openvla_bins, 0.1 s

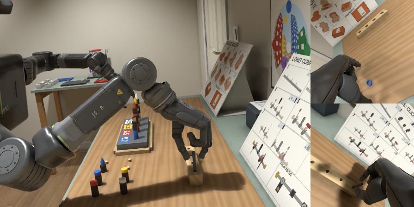R 88 114 713, 10 97 24, 100 -9 -2, 9, tips 15 30 124, 15 64 126, 7 43 74, -9 40 66, -21 39 60. L -143 -11 1460, 10 97 24, -100 10 2, 70, tips 15 12 123, 16 -103 125, 6 -43 74, -9 -40 66, -21 -39 60. Base. Camera 371, -10 -97 -24

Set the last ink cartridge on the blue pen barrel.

128 128 128 128 128 128 4 128 128 128 128 128 128 128 128 128 128 128 128 128 128 128 128 128 128 128 128 128 187 128 128 128 128 128 128 128 128 128 128 128 128 128 128 128 128 128 128
